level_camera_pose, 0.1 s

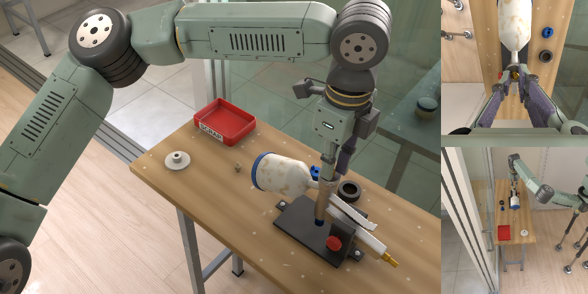R 161 523 458, 0 100 0, 68 0 73, 14. Base. Camera 714, -3 72 70, 100 5 0
R540631364500600500568500573014 B500500500

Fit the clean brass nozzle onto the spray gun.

R540631364500600500568500573034
